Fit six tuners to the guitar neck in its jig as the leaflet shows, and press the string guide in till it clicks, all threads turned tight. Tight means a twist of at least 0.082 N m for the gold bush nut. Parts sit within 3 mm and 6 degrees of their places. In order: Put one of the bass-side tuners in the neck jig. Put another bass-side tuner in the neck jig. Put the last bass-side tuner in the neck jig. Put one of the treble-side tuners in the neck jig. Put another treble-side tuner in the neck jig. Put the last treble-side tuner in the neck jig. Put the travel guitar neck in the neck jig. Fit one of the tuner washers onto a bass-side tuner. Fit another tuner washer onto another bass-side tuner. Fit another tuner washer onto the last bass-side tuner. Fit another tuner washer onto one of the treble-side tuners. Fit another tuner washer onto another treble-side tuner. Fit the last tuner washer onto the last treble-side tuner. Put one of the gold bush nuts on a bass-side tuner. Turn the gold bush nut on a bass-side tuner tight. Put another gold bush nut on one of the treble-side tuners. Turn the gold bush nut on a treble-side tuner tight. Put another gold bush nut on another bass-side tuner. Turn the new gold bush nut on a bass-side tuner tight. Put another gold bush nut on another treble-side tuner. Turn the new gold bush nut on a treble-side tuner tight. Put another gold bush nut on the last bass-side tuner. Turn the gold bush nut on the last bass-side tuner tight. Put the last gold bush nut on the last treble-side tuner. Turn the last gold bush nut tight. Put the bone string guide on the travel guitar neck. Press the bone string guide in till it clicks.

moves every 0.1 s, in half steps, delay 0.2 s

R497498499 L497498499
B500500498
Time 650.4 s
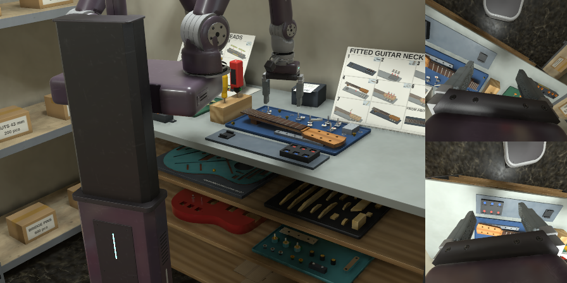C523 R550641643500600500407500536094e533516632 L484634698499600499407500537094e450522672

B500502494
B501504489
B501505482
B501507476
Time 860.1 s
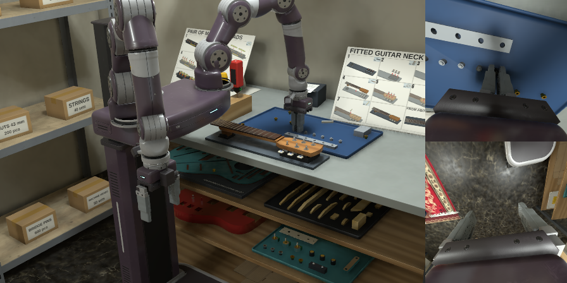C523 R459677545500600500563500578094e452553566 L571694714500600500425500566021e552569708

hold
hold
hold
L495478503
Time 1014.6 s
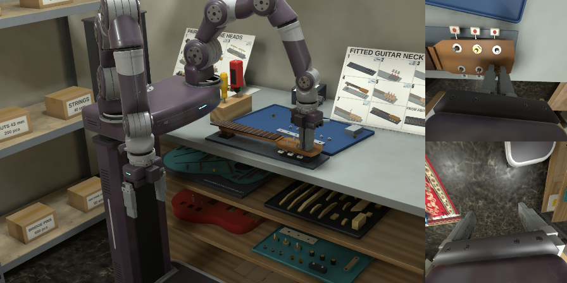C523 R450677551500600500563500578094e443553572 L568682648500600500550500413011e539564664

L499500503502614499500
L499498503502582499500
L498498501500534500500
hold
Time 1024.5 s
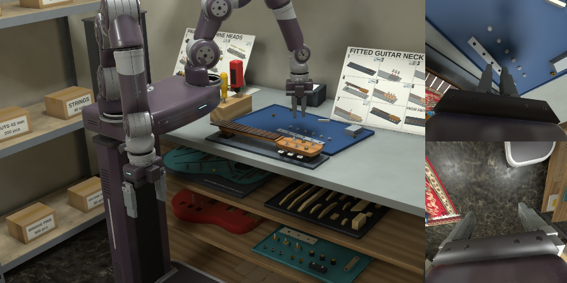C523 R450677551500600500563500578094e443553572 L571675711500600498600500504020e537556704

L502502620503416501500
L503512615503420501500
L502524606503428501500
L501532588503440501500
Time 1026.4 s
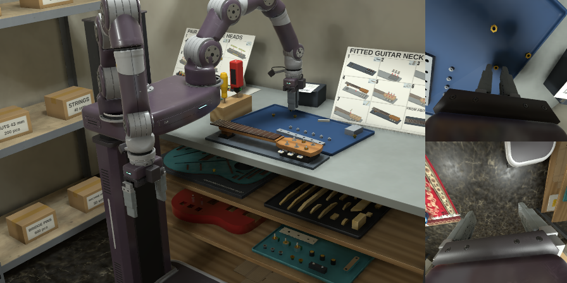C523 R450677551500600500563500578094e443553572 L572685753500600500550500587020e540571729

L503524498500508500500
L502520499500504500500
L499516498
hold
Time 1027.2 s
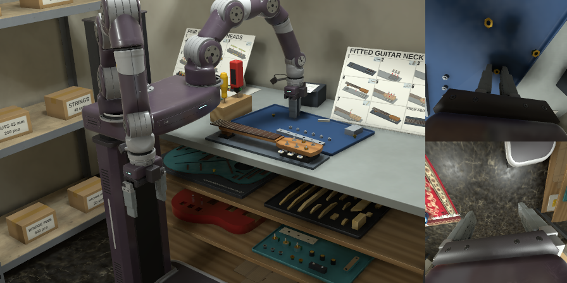C523 R450677551500600500563500578094e443553572 L574693752500600500557500582020e542577731

L499500498
hold
hold
hold
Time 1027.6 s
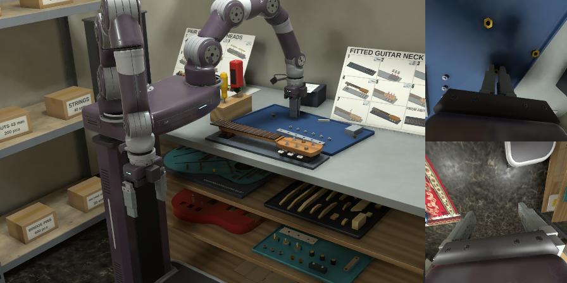C523 R450677551500600500563500578094e443553572 L574693752500600500557500582011e542577731

L498474492500494500500
L498448480500484500500
L498436450500460500500
L498432422500436500500
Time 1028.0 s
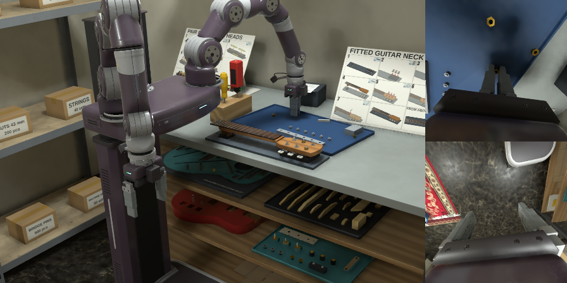C523 R450677551500600499563500578094e443553572 L574688750500600500553500585011e541572728

L498432403498422501500
L500434398497416499500
L500446398497414499500
L500460398496414500500
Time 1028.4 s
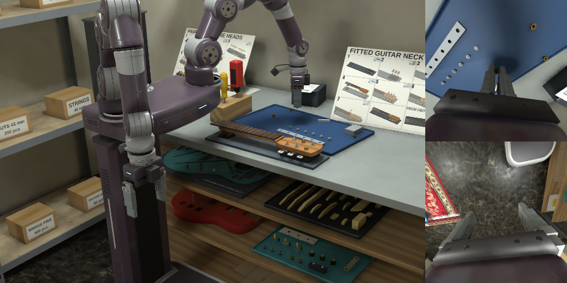C523 R450677551500600500563500578094e443553572 L574673731501600501501499600011e537559715

L500476398496414500500
L501490397497414499500
L500496395497414499500
L500498395497412499500
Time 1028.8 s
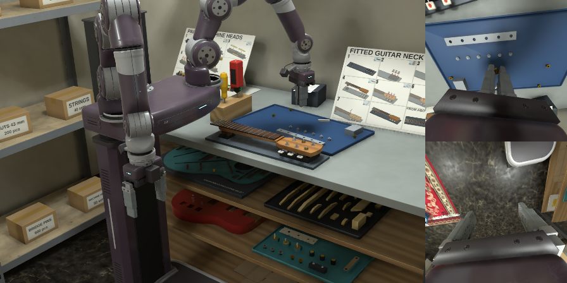C523 R450677551500600500563500578094e443553572 L574668709500600501441499581011e535553701

L501498397496412498500
L500500395496414498500
L499500396497414499500
L500500398497414499500
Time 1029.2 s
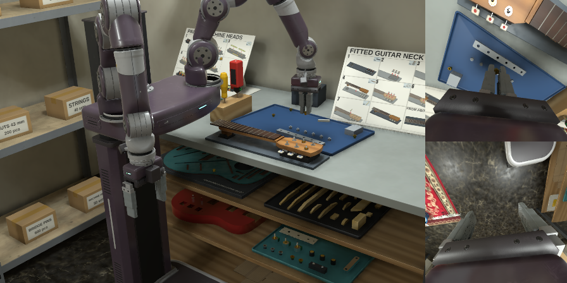C523 R450677551500600500563500578094e443553572 L574668687500600501404500528011e535552689

L501498400496416498500
L499498405496420498500
L500500421497432499500
L500506442497450499500
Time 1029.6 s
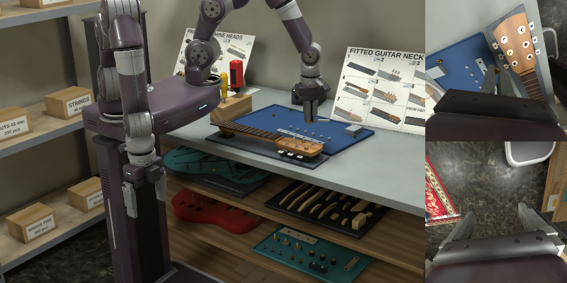C523 R450677551500600500563500578094e443553572 L574668666500600501406501466011e535554677

L500514465497470499500
L499522482497484499500
L500528493
L500528500500498500500
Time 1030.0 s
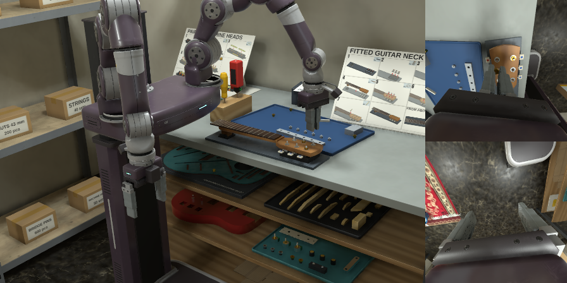C523 R450677551500600500563500578094e443553572 L574671657500600501418500443011e537557672

L499516503
hold
L498498501
hold
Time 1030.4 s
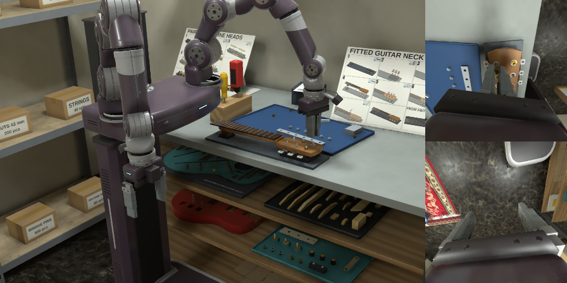C523 R450677551500600500563500578094e443553572 L575675656500600501418500443011e539559671

L498500501
L500508500498500501500
L502516499
L500516500
L498512501
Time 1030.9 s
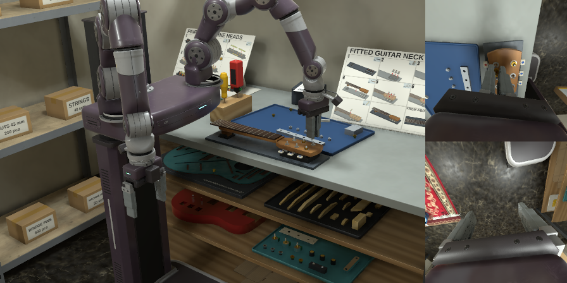C523 R450677551500600500563500578094e443553572 L575677656499600500418500443011e540561671

L498510501
L498512504
L498512504
L498510501
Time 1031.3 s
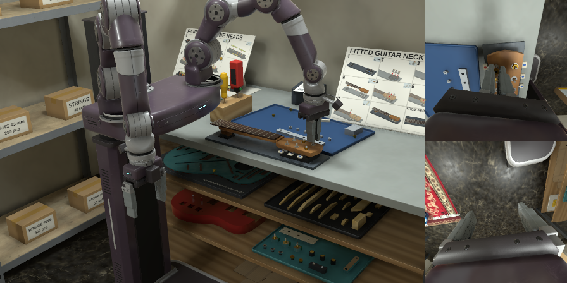C523 R450677551500600500563500578094e443553572 L575680656500600500418500443011e541563670

L498508501
L498504501
hold
hold
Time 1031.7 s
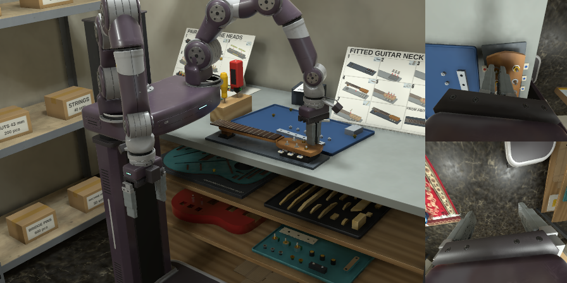C523 R450677551500600500563500578094e443553572 L575682656500600500418500443011e542564670

L498500501500546500500
L498500501500594500500
L498498501500612500500
L498498501500612500500
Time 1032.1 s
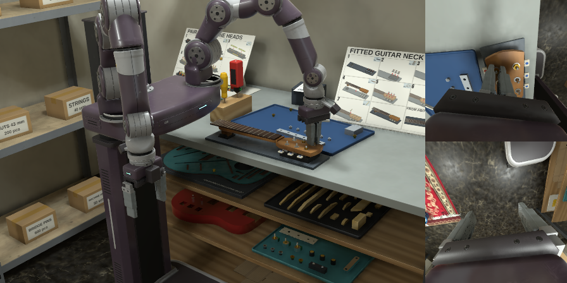C523 R450677551500600500563500578094e443553572 L575682656500600500404500473011e542564670

L498498501500612500500
L498498501500612500500
L498498501500612500500
L498498501500610500500
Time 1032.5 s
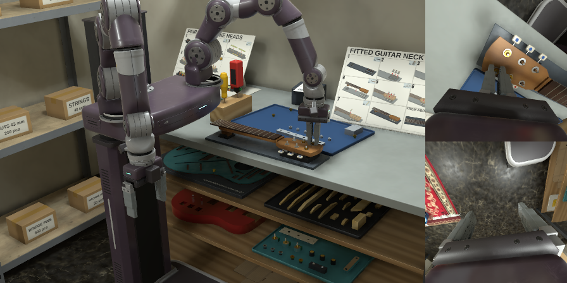C523 R450677551500600500563500578094e443553572 L575682656500600500416500555011e542564670

L498498501500612500500
L498498501500612500500
L498498501500612500500
L498498501500612500500
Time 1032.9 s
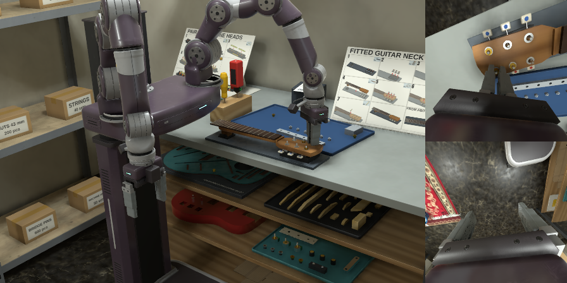C523 R450677551500600500563500578094e443553572 L575682656500600500484500599011e542564670

L498498501500612500500
L498498501502612499500
L498498501502612499500
L498498501500612500500
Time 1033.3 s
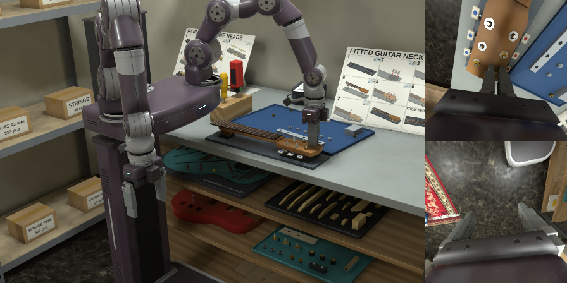C523 R450677551500600500563500578094e443553572 L575682656500600500564500577011e542564670

L498498501500612500500
L498498501500612500500
L498498501500614500500
L498498501500614500500
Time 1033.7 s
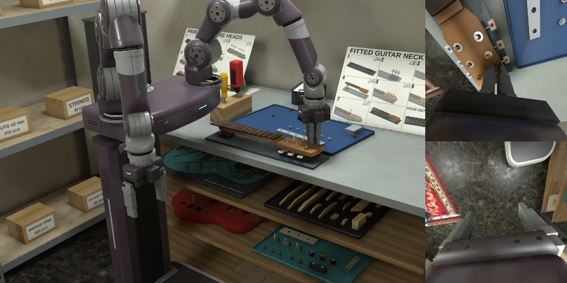C523 R450677551500600500563500578094e443553572 L575682656499600500600501504011e542565670

L498498501499612498500
L498498501499612498500
L498498501500612500500
L498498501500612500500
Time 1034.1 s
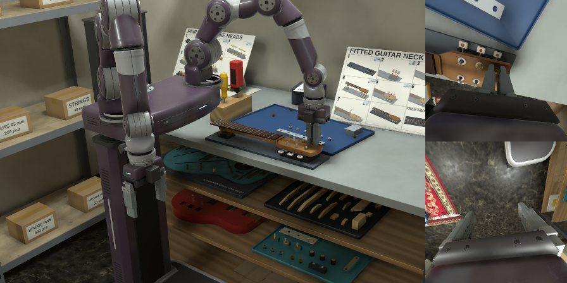C523 R450677551500600500563500578094e443553572 L575682656499600500569500428011e542565670

L498498501500612500500
L498498501499604498500
L498498501499566498500
L498498501500524500500
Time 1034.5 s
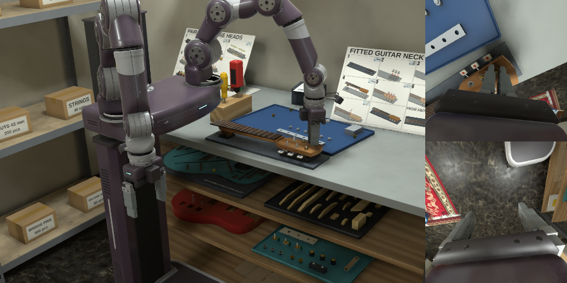C523 R450677551500600500563500578094e443553572 L575682656499600500494500400011e542565670

hold
hold
L498498501500500500510
L498498501499500498507
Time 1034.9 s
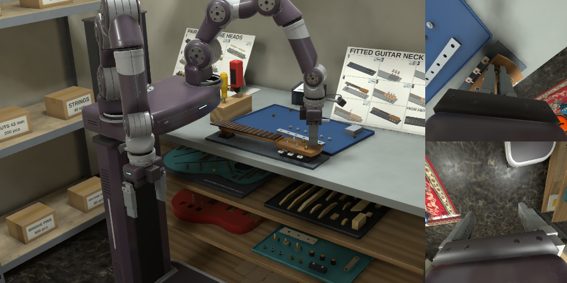C523 R450677551500600500563500578094e443553572 L575682656499600500483500401011e542565670

hold
L498498501500500500500
L498498501500474500500
L500500500500428500500
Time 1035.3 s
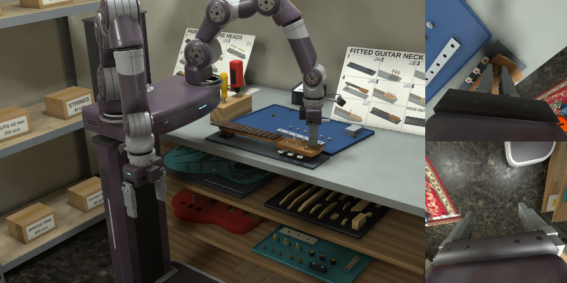C523 R450677551500600500563500578094e443553572 L575682656500600500483500401018e542564670

L498500501498396501500
L498498501498386501500
L499498503500384500500
L499498503500384500500
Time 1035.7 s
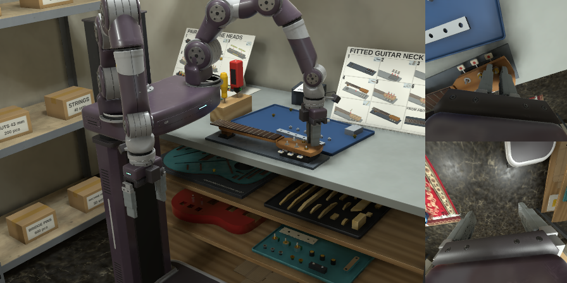C523 R450677551500600500563500578094e443553572 L575682656499600499549500413018e542565670

L498500501500384500500
L498500501500384500500
L500498500498384501500
L498498501498384501500
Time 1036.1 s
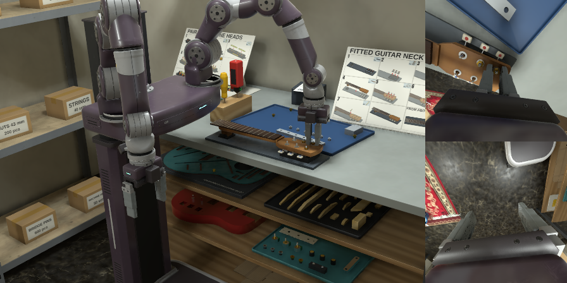C523 R450677551500600500563500578094e443553572 L575682656500600500598500481018e542565670

L498498501500384500500
L498498501500384500500
L498498501498384501500
L498498501498384501500
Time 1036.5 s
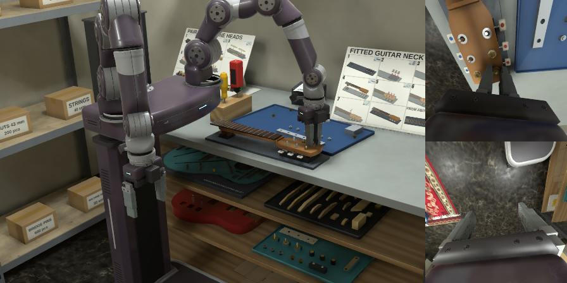C523 R450677551500600500563500578094e443553572 L575682656500600500577500563018e542565670

L499498503498384501500
L499498503500384500500
L498500501500384500500
L497500499498384501500
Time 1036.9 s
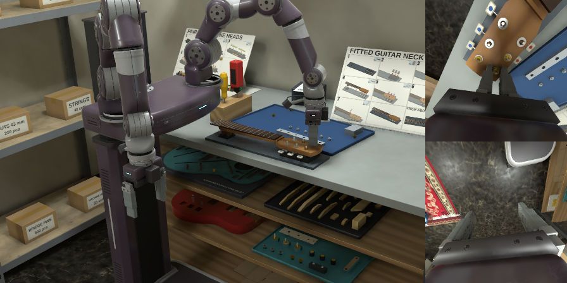C523 R450677551500600500563500578094e443553572 L575682656500600500501500600018e542564670

L498498501498386501500
L501498502500386500500
L498498501500384500500
L498498501499384498500
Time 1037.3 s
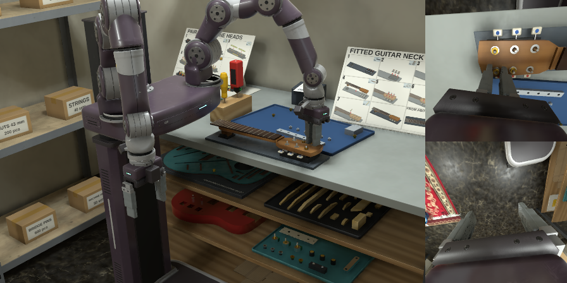C523 R450677551500600500563500578094e443553572 L575682656500600500425500566018e542565670

L498498501499384498500
L498498501498384501500
L498498501498410501500
L501500502500456500500
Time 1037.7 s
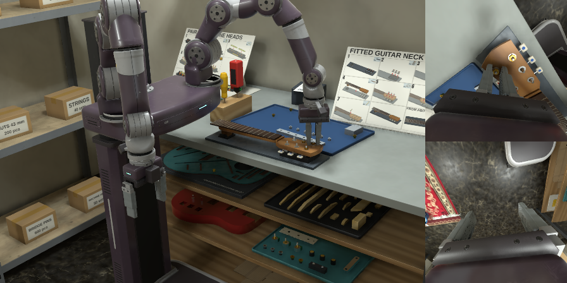C523 R450677551500600500563500578094e443553572 L575682656500600500401500484018e542565670

hold
L498498501
hold
L498498501500502500489
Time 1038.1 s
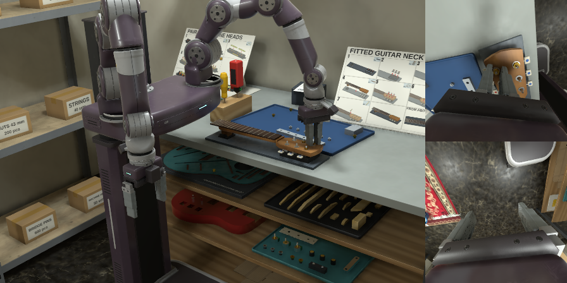C523 R450677551500600500563500578094e443553572 L575682656500600500406500465018e542565670

hold
hold
hold
L498500501499526498500
L498500501499572498500
